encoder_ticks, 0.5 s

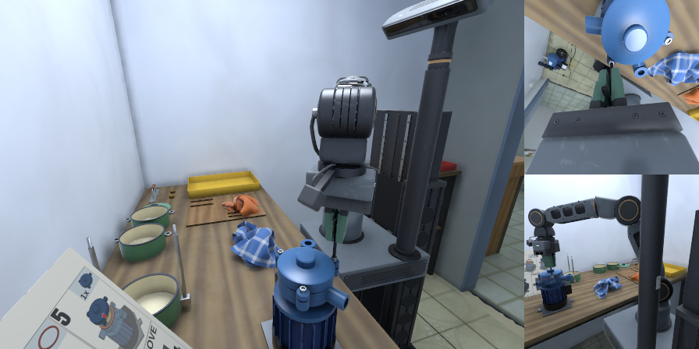R joints -56 15 83 0 83 6, 316 372 238, 0 0 -100, 76 -65 0, 5. Torso joints 377. Base. Camera 510 679 445, -21 -93 -30, -97 23 -2
1416,2214,2993,2048,2987,2113,5,377,0,0,2048

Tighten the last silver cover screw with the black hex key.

1416,2211,2998,2048,2985,2840,2,377,0,0,2048
